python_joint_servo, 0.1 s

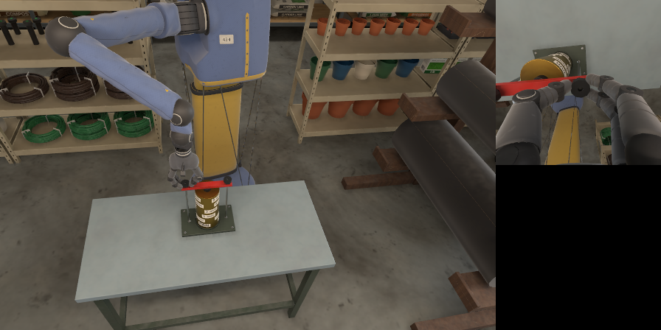R joints 114 55 -130 113 -67 5 -105, 673 -405 303, -1 0 -100, -36 -93 1, 23, tips 0 -22 176, 15 22 177, -15 25 179. Torso joints 926. Base. Camera 1536 -563 1345, -61 31 -73, 37 93 8
arm.servo_j([1.991, 0.964, -2.266, 1.978, -1.175, 0.084, -1.831])
arm.gripper.move(0.023)
arm.move_thumb(0.000, -0.022, 0.176)
arm.move_index(0.015, 0.022, 0.177)
arm.move_middle(-0.015, 0.025, 0.179)
torso.move(0.926)
base.move(0.000, 0.000, 0.000)

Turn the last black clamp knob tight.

arm.servo_j([1.979, 0.973, -2.243, 1.982, -1.190, 0.074, -1.413])
arm.gripper.move(0.009)
arm.move_thumb(0.000, 0.001, 0.165)
arm.move_index(0.015, 0.005, 0.171)
arm.move_middle(-0.015, 0.002, 0.170)
